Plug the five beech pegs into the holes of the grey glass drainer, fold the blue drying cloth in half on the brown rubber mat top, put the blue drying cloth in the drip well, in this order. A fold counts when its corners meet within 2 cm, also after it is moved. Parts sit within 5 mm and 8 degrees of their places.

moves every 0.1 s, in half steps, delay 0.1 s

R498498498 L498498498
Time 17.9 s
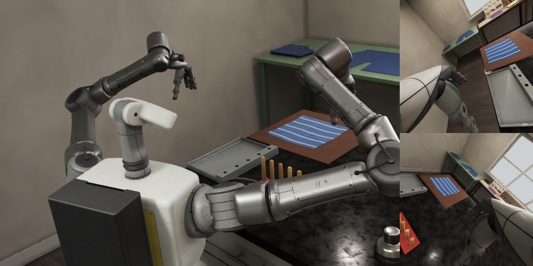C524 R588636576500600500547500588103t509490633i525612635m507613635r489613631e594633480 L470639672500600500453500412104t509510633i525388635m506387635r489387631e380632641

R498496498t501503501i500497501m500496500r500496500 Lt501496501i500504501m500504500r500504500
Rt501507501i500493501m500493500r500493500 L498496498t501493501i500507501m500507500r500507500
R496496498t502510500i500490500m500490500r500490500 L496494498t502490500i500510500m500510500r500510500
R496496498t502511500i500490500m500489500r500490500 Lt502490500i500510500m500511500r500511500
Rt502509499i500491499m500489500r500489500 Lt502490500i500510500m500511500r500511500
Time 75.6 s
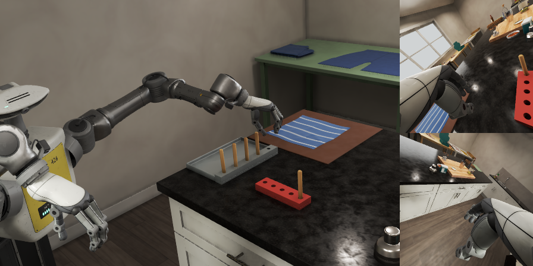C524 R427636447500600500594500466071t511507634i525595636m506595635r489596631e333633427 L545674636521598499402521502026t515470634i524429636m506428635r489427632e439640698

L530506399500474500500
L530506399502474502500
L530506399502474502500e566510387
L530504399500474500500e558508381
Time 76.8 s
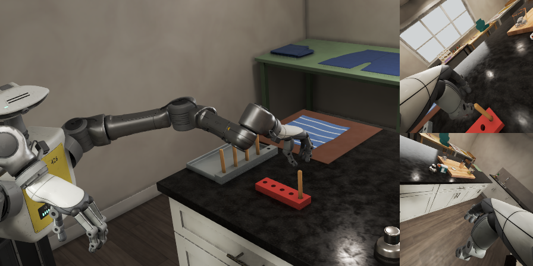C524 R426636446500600500594500466071t511507634i525595636m506595635r489596631e332633427 L562677583517598509412519457026t515471634i524429636m506428635r489428632e469646633

hold
hold
hold
hold
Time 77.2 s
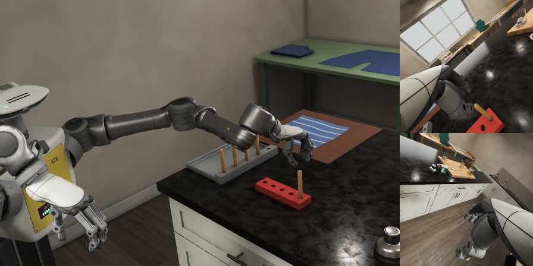C524 R426636446500600500594500466071t511507634i525595636m506595635r489596631e332633427 L562677583517598509412519457026t515471634i524429636m506428635r489428632e469647633

L498498506
L498500508
hold
hold
L498502502
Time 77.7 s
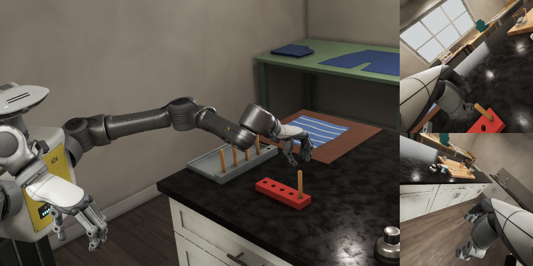C524 R426636446500600500594500466071t511507634i525595636m506595635r489596631e332633427 L562677584517598509412519457026t515471634i524429636m506428635r489428632e469647634

L496522502500500498500
L496546502500500496500
L496566504502500496500
L498574504e502538504
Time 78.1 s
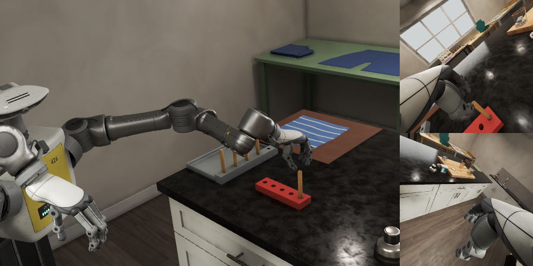C524 R426636446500600500594500466071t511507634i525595636m506595635r489596631e332633427 L562682584518598509412521457026t515471634i524429636m506428635r489428632e469650635

L498578502500500498500e502538500
L496576502500500496500e502540498
L496566502
L496552502502500498500t500499500i500502500m500502500r500503500
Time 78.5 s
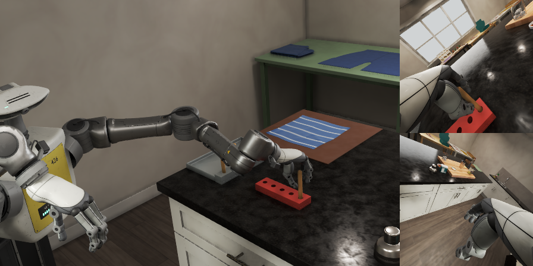C524 R427636446500600500594500466071t511507634i525595636m506595635r489596631e332633427 L562699584521597510412523458026t515471634i524429636m506428635r489428632e469658637

L498532504t501496500i500505500m500505500r500506500
L498510502i500505500m500505500
Lt501496501i500506500m500505500r500506500
L498502502t500502500i500506500m500506500r500506500
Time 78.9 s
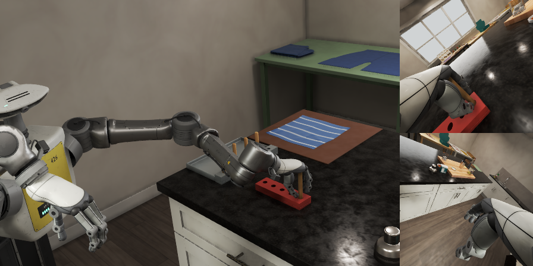C524 R426636446500600500594500466071t511507634i525595636m506595635r489596631e332632427 L561706584522597511413524458020t515468634i525433636m506432636r489433632e469662637

Li500506500m500506500r500506500
Li500506500m500506500r500506500
Lt500501500i500506500m500506500r500506500
Li500506499m500506499
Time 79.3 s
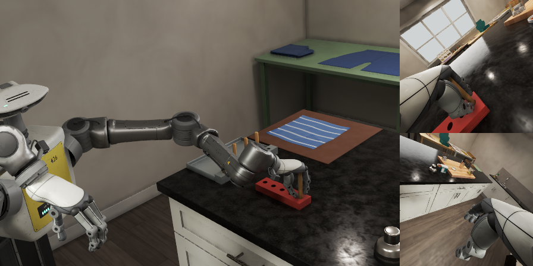C524 R426636446500600500594500466071t511507634i525595636m506595635r489596631e332632427 L561706584522597511413524458014t515470634i525440636m506439636r489440632e469662637

Lt500497500i500502499m500501499r500505499
Lt501492499i499504498m500500499
Lt501488497i499506497m500500499
Lt501489497
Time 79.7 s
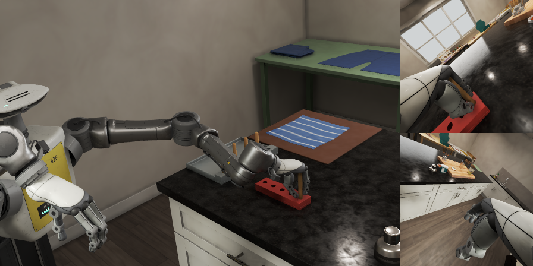C524 R426636446500600500594500466071t511507634i525595636m506595635r489596631e332632427 L561706584522597511413524458009t516468634i525442636m506443635r489446631e469662637

Lt501489497i499508497m500503499r500501500
Lt501490498r500502500
Lt501490498
Lt501490497i498509497
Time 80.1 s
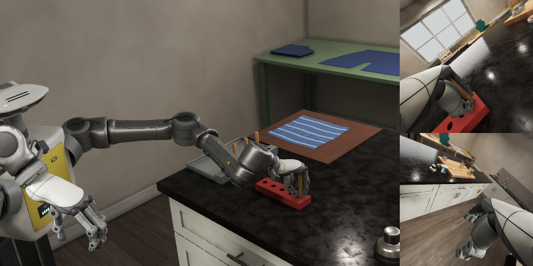C524 R426636446500600500594500466071t511507634i525595636m506595635r489596631e332632427 L561706584522597511413524458006t516466634i526443635m506445634r489448631e469662637

Lt501490497
Lt501489497m500501500
L498496502t501489497
L498476502t501489497
L498454506t501490497i497509497
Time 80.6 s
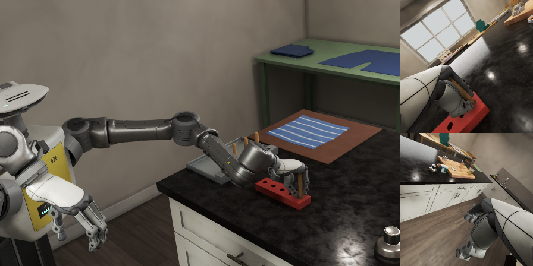C524 R426636446500600500594500466071t511507634i525595636m506595635r489596631e332632427 L561706584522597511413524458005t516466634i526443636m506446634r489449631e469662637

L498438512t501490498
L496436526498504500500t501490498e500466524
L493456556498516500500t500492498i498508497e491474572
L491480586500528500500t500493498e480486606
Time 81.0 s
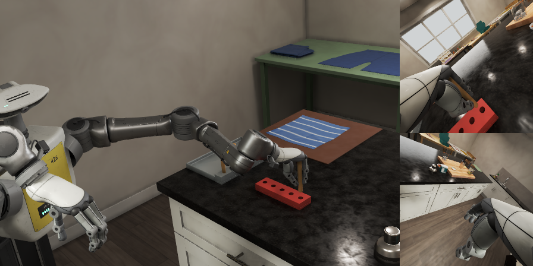C524 R426636446500600500594500466071t511507634i525595636m506595635r489596631e332632427 L561695586522597510412524459005t516466634i526442636m506446634r489449631e469656640

L490494606500534500500t500493498e468490623
L490500612500534500500t501491498
L488502612498534502500t501490497i498509496
L488500610498534502500t501489497
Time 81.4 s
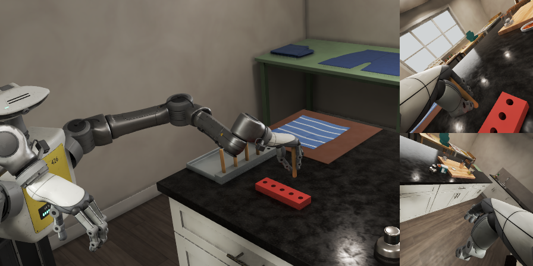C524 R427636447500600500594500466071t511507634i525595636m506595635r489596631e332633427 L560693607524597506405525480006t516466634i526443636m506446634r489449631e462653666

L490500610498534500500t501490497e444486595
L490500612500534500500t501490497e441478583
L488500612500534500500t501490497
L490502610498534500500t501490497
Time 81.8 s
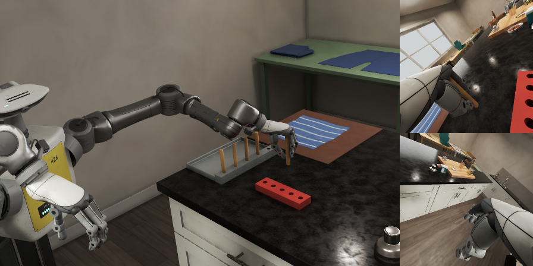C524 R426635447500600500594500466071t511507634i525595636m506595635r489596631e332632427 L558693630524597499403524505005t516465634i526443636m506446634r489449631e450650687

L492500610498534500500t501490497
L490500610500534500500t500490498
L488500610500534500500t500490498
L486500606500534500500t501490497
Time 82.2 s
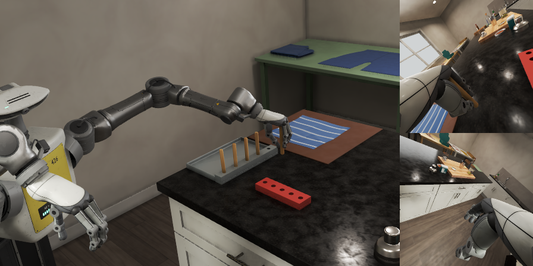C524 R427636447500600500594500466071t511507634i525595636m506595635r489596631e333633427 L557694654523597493407524529005t516465634i526443636m506446634r489449631e439645698

L476506594500536500500t501490497
L463514577500536502500t501490497i497510496
L457516551500528502500t500490497
L458516525500520500500t500490497
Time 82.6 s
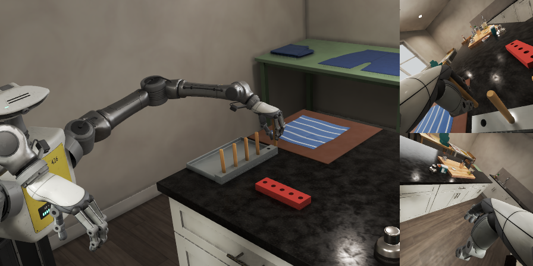C524 R427636447500600500594500466071t511507634i525595636m506595635r489596631e333633427 L552696674521597487418524552005t516465634i526442636m506446634r489449631e435646703

L472510508500512500500t500490497
Lt500492498i498509497
Lt500493498m500499500
Lt500494498
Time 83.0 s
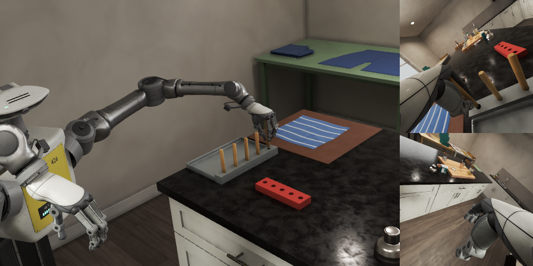C524 R426635447500600500594500466071t511507634i525595636m506595635r489596631e333633427 L547698678520597485424525559005t516465634i526442636m506446634r489449631e432647705

Lt500494498
Lt501493498i498507497
hold
hold
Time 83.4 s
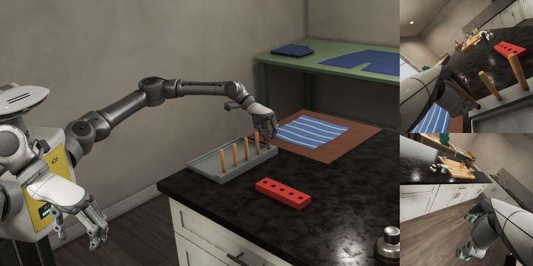C524 R427636447500600500594500466071t511507634i525595636m506595635r489596631e333633427 L547698678519597485423524559006t516467634i526443636m506445634r489449631e433647705

L496496496
L496496494
Lt501491498i498508497m500501500
hold
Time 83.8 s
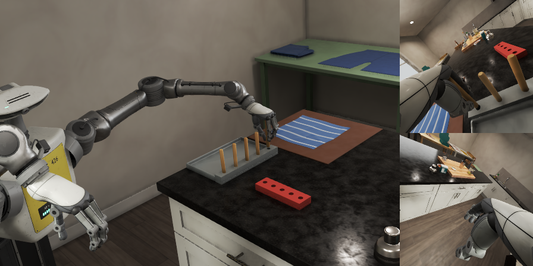C524 R427636447500600500594500466071t511507634i525595636m506595635r489596631e333633427 L547698677519597485423524559006t516466634i526443636m506445634r489449631e432646705

Lt501491498
Lt501491498i498509497
Lt501491498
L498502500t500492498
L498504500
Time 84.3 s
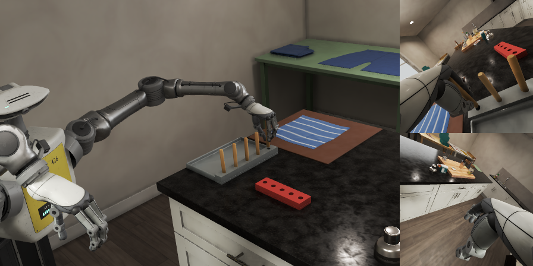C524 R427636447500600500594500466071t511507634i525595636m506595635r489596631e333633427 L547698677519597485423524559006t516466634i526443636m506445634r489449631e432646705

L498506500
L498508500
L498510498
L498510498
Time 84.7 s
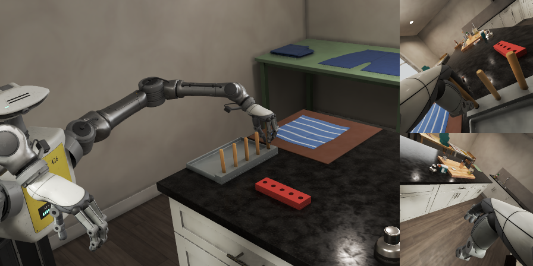C524 R427636447500600500594500466071t511507634i525595636m506595635r489596631e333633427 L547700677519597485423524559006t516466634i526443636m506445634r489449631e433647705

L498510500
L498510500t501490497i497509496
L498508498t501490497i497510496
Lt501490497
